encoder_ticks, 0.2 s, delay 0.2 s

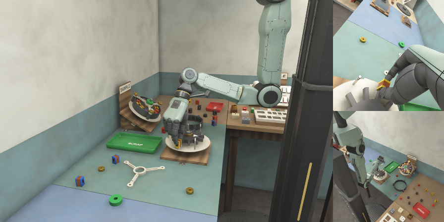R joints -12 -9 118 30 -90 -56, 393 181 100, -1 -3 -100, 29 96 -4, 7, tips 19 39 149, 21 75 150, 9 54 76, -13 51 67. Torso joints 754. Base. Camera 204 1029 512, 26 -91 -32, -96 -27 0
1907,1941,3390,2390,1026,1415,7,19,39,149,21,75,150,9,54,76,-13,51,67,754,0,0,2048

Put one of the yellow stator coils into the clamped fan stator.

1927,1931,3391,2403,1028,1401,0,20,44,147,22,68,149,8,53,76,-13,51,68,754,0,0,2048
